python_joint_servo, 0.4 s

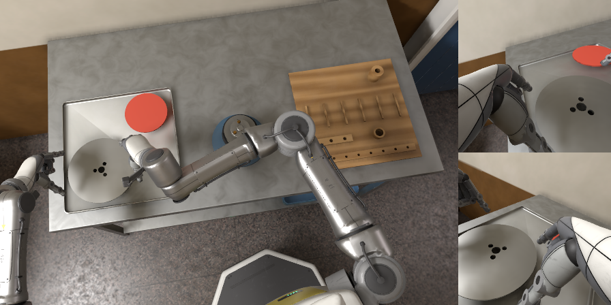R joints 89 22 -79 96 46 -70 109, 672 194 86, 6 37 -93, 100 -1 6, 74, tips 9 -10 133, 16 112 134, 6 47 80, -11 44 71. L joints 62 73 -51 84 104 -55 12, 734 387 78, -9 -39 -92, -96 26 -2, 74, tips 9 10 133, 16 -112 134, 7 -47 80, -10 -43 71. Torso joints 543. Base. Camera 261 50 1138, 27 -12 -95, -45 -89 -2
right.servo_j([1.561, 0.384, -1.371, 1.675, 0.802, -1.214, 1.910])
right.gripper.move(0.074)
right.move_thumb(0.009, -0.010, 0.133)
right.move_index(0.016, 0.112, 0.134)
right.move_middle(0.006, 0.047, 0.080)
right.move_ring(-0.011, 0.044, 0.071)
left.servo_j([1.080, 1.273, -0.884, 1.465, 1.822, -0.967, 0.210])
left.gripper.move(0.074)
left.move_thumb(0.009, 0.010, 0.133)
left.move_index(0.016, -0.112, 0.134)
left.move_middle(0.007, -0.047, 0.080)
left.move_ring(-0.010, -0.043, 0.071)
torso.move(0.543)
base.move(0.000, 0.000, 0.000)

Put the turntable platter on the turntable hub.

right.servo_j([1.538, 0.301, -1.371, 1.623, 0.768, -1.396, 2.177])
right.gripper.move(0.073)
right.move_ring(-0.011, 0.044, 0.070)
left.servo_j([1.075, 1.238, -0.890, 1.413, 1.825, -0.975, 0.196])
left.gripper.move(0.073)
left.move_thumb(0.008, 0.009, 0.134)
left.move_middle(0.007, -0.047, 0.081)
left.move_ring(-0.011, -0.043, 0.072)
